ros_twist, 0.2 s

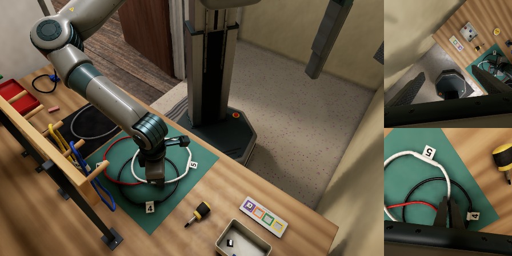R 568 -403 12, -1 0 -100, 98 -19 -1, 6. L 695 -54 480, 0 0 -100, 0 -100 0, 128. Camera 960 -403 724, -62 17 -76, 28 96 -1

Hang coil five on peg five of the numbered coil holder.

right_twist: {linear: {x: -0.002, y: -0.006, z: 0.110}, angular: {x: 0.01, y: 0.00, z: -0.02}}
right_gripper: {position: 0.000}
left_twist: {linear: {x: 0.000, y: 0.000, z: 0.000}, angular: {x: 0.00, y: 0.00, z: 0.00}}
left_gripper: {position: 0.128}
